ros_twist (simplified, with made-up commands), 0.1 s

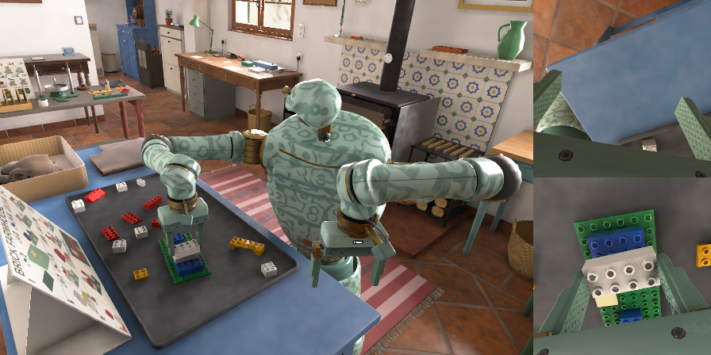R 551 -211 87, 0 -1 -100, 85 -53 1, 62. L 568 197 182, 1 0 -100, 53 -85 1, 110. Base. Camera 1105 281 664, -80 -39 -46, -46 89 4

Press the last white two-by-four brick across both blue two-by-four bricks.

right_twist: {linear: {x: 0.007, y: 0.029, z: -0.019}, angular: {x: 0.01, y: 0.00, z: -0.15}}
right_gripper: {position: 0.052}
left_twist: {linear: {x: 0.000, y: 0.000, z: 0.000}, angular: {x: 0.00, y: 0.00, z: 0.00}}
left_gripper: {position: 0.110}
cmd_vel: {linear: {x: 0.000, y: 0.000}, angular: {z: 0.00}}
